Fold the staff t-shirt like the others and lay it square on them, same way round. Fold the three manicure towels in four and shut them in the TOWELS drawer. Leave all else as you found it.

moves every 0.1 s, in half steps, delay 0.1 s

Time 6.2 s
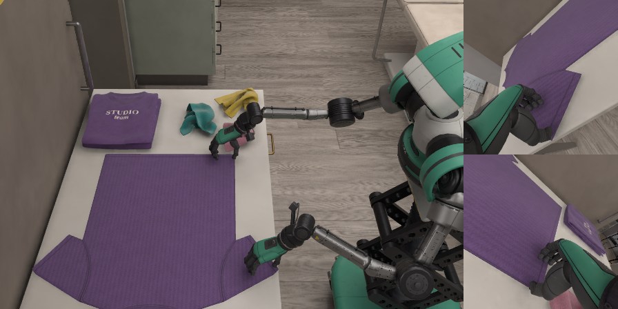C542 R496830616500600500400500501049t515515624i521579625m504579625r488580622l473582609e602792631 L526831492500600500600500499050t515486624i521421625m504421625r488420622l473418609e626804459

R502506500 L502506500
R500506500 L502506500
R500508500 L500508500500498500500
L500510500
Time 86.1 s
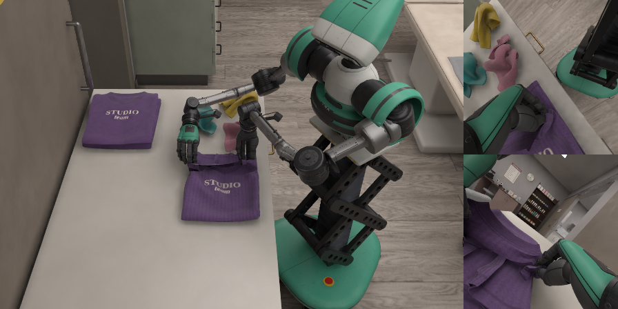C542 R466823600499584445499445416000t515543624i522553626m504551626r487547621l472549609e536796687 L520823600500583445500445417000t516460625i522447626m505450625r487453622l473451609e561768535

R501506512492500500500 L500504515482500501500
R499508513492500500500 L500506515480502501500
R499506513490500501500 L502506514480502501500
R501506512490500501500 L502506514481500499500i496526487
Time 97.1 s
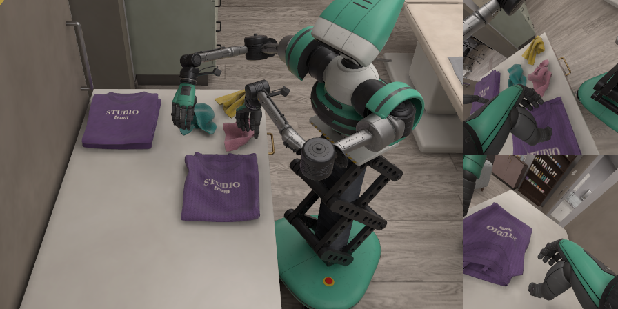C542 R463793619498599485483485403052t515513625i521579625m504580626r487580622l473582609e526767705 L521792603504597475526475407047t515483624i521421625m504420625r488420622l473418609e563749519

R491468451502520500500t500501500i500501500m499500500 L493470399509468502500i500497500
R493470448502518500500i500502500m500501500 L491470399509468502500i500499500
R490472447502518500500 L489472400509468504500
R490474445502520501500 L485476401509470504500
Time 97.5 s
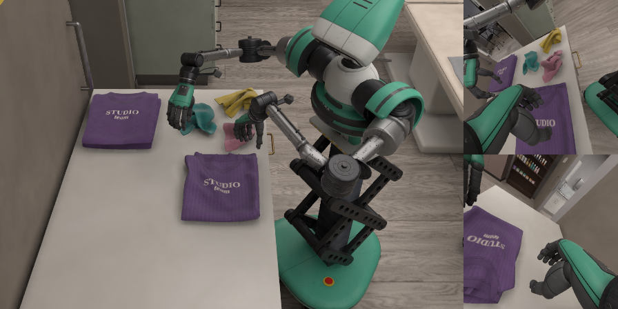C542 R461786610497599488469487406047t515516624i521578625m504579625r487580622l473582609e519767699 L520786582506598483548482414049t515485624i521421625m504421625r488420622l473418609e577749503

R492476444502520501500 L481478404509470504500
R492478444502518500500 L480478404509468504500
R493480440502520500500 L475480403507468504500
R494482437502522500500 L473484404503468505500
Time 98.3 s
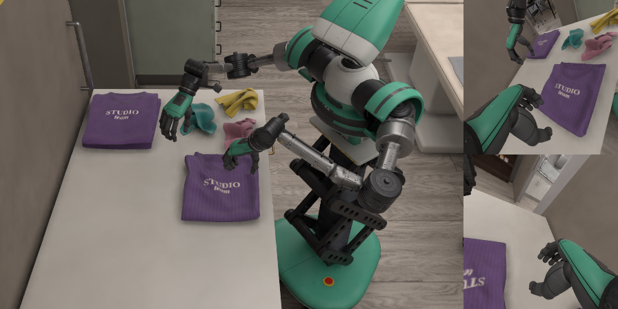C542 R458778584495600492441490420049t515515625i521579625m504580625r487580622l473582609e507771675 L510778542503600496583495445050t515485624i521421625m504421625r488420622l473418609e599749489

R515486414500524500500 L469486405502468508500
R518486409500522500500 L469488403502466508500
R521488406500522500500 L467490403501466506500
R523490403502524500500 L465490404501466506500
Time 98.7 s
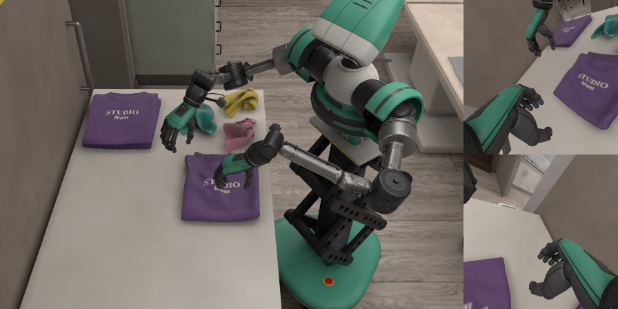C542 R460775566494600494428492431049t515515625i521579625m504580625r487580622l473582609e503770656 L503775521499600499594500467050t515485624i521421625m504421625r488420622l473418609e603747487

R524492401502524500500 L465490406502466508500
R524492401500522502500 L466492408502468508500
R522494418500518502500 L470496423501474506500
R518496440500512500500 L478498446501480504500
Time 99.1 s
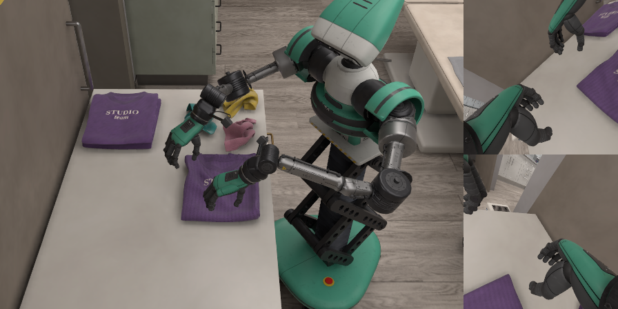C542 R465773545494600496417493445049t515515625i521579625m504580625r487580622l473582609e503765634 L495773501495600500599505491050t515485624i521421625m504421625r488420622l473418609e603747488

R509498471500506500500 L487498474
R502498493
hold
R500500500498500500500
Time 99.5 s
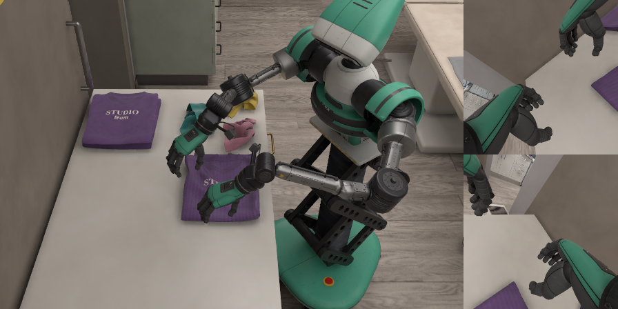C542 R467773537494600497414493450049t515515625i521579625m504580625r487580622l473582609e505763626 L492773493493600500600507500050t515485624i521421625m504421625r488420622l473418609e601747488

R500500500
hold
B497498501
B492494503
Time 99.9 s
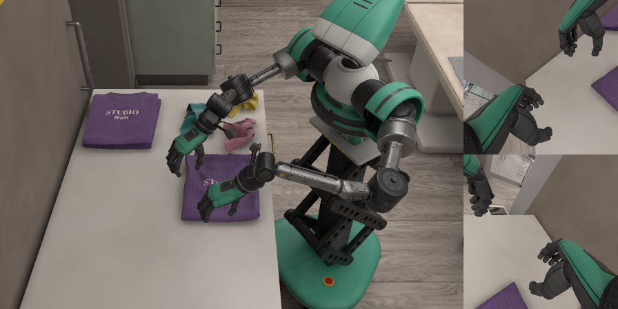C542 R467773537494600497414493450049t515515625i521579625m504580625r487580622l473582609e505763626 L492773493493600500600507500050t515485624i521421625m504421625r488420622l473418609e601747488

B486490505
B481486507
B475482509
L503496503 B470479511
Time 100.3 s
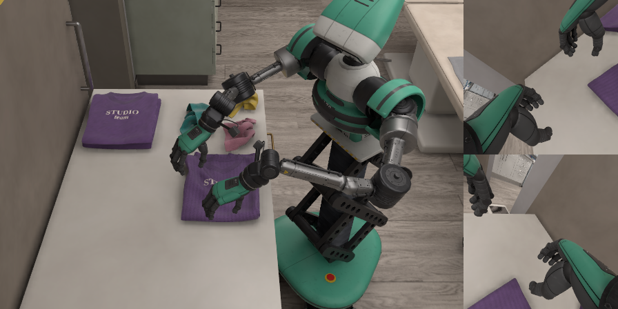C542 R470773541494600497414493449049t515515625i521579625m504580625r487580622l473582609e508763631 L496773497493600500600507501050t515485624i521421625m504421625r488420622l473418609e605747494

B465476512
B462472514
B458469515
B455467517
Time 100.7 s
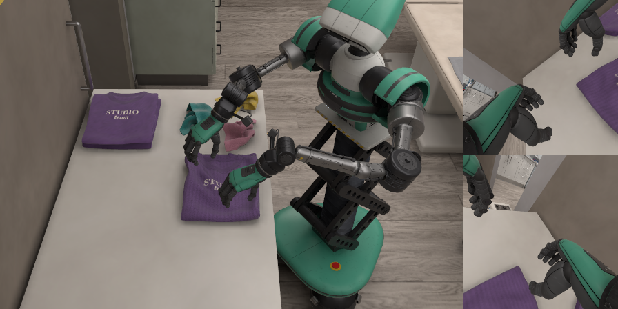C542 R480773552494600496416493446049t515515625i521579625m504580625r487580622l473582609e514763643 L507773510493600500600507505050t515485624i521421625m504421625r488420622l473418609e617747510

B452465518
R502498501 B450463519
B448463519
B447462519
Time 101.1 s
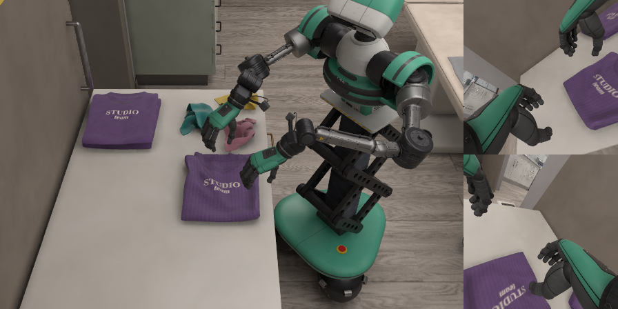C542 R494773569494600496419493442049t515515625i521579625m504580625r487580622l473582609e523763661 L523773528493600499599507510050t515485624i521421625m504421625r488420622l473418609e632747534

B447462519
B448462519
B449463518
B450464518
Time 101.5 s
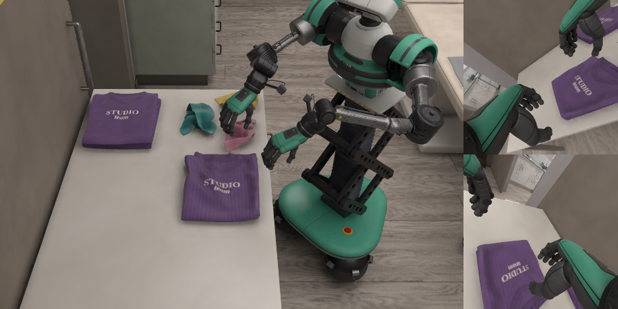C542 R508773588494600496423493437049t515515625i521579625m504580625r487580622l473582609e531763682 L539773549493600499599507516050t515485624i521421625m504421625r488420622l473418609e648747561

B453465517
B456467516
B459470515
B463474514
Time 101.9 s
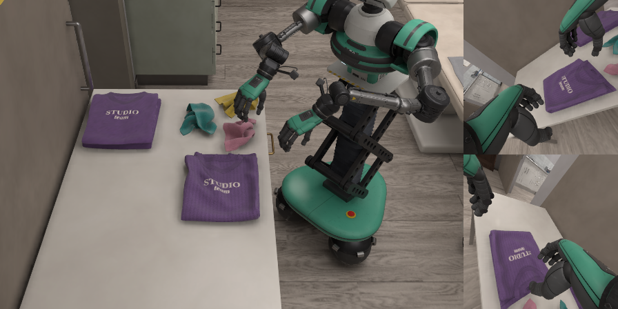C542 R519773607494600495426493433049t515515625i521579625m504580625r487580622l473582609e537763701 L552773569493600498598507521050t515485624i521421625m504421625r488420622l473418609e660747587

B467477512
B472480510
B477484508
B483488507
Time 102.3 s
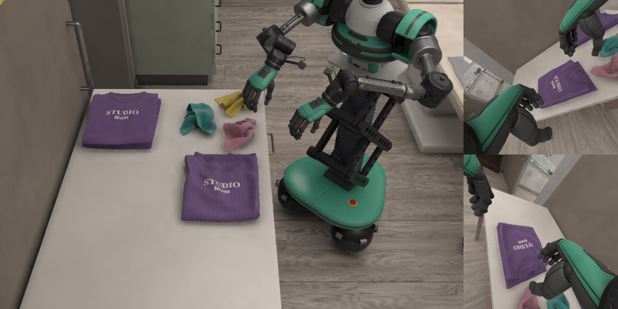C542 R526773620495600495428493431049t515515625i521579625m504580625r487580622l473582609e541763715 L561773583493600498597507524050t515485624i521421625m504421625r488420622l473418609e668747605

B488491504
B494495502
B498498502
B497496504
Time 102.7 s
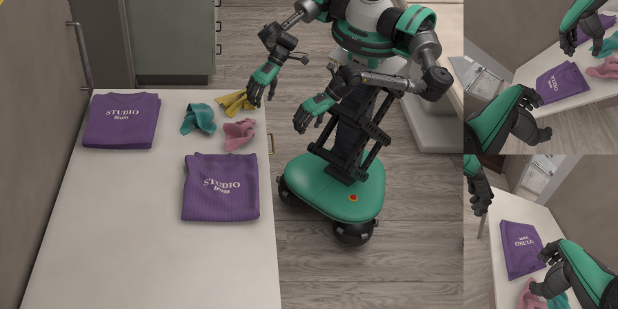C542 R529773625495600495429493430049t515515625i521579625m504580625r487580622l473582609e543763720 L564773589493600498596507526050t515485624i521421625m504421625r488420622l473418609e671747612

B494490507
B490484510
B487479514
B485474517
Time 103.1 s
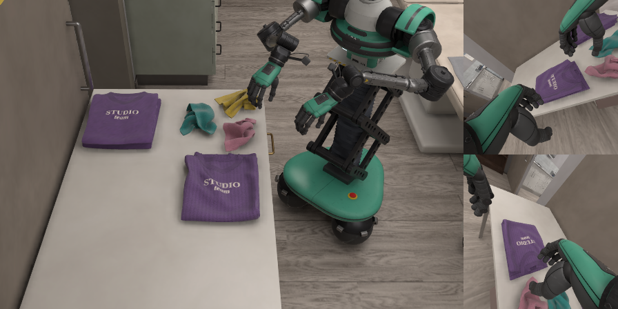C542 R530773625495600495431493428049t515515625i521579625m504580625r487580622l473582609e542763723 L566773590493600499596507527050t515485624i521421625m504421625r488420622l473418609e672747617

B483470521
B480467524
B478463526
B476459528
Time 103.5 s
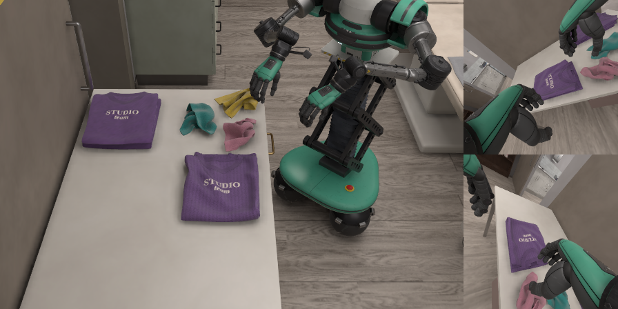C542 R532773633495600495435493424049t515515625i521579625m504580625r487580622l473582609e539763730 L570773601494600498594507533050t515485624i521421625m504421625r488420622l473418609e675747633

B474456530
B473453532
B472451534
B471450535
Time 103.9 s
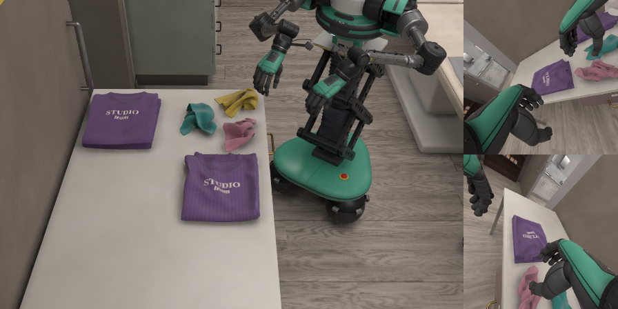C542 R536773645496600494442493419049t515515625i521579625m504580625r487580622l473582609e534763742 L577773616494600497591507541050t515485624i521421625m504421625r488420622l473418609e678747656

B470449535
B470448535
B471449536
B471450535
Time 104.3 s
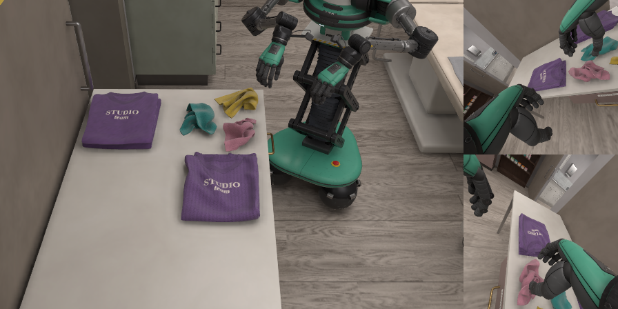C542 R539773658496600494451493413049t515515625i521579625m504580625r487580622l473582609e526763755 L582773634494600497586507551050t515485624i521421625m504421625r488420622l473418609e679747685

B471451534
B472452533
B474454531
B475457529
